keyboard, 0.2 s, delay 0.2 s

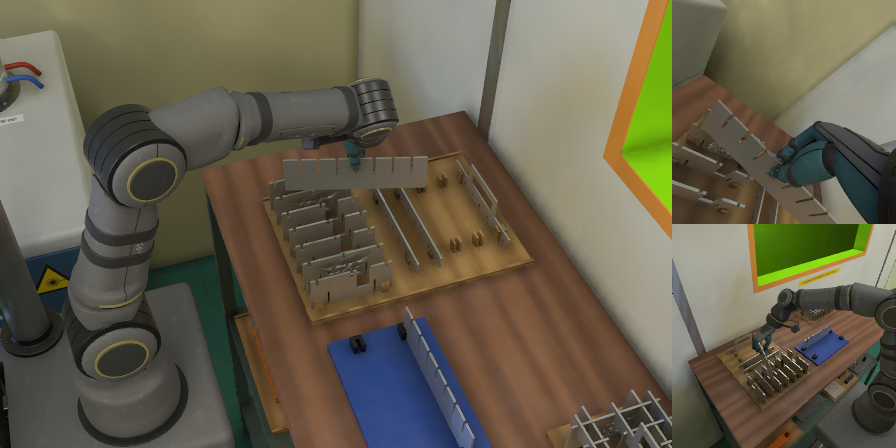R 26 868 959, 0 100 1, -2 -1 100, 0, tips 12 34 105, 18 45 106, 3 46 105. Base. Camera 1015, 0 72 69, 100 0 0

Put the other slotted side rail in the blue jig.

> d4 s38 i1 e8
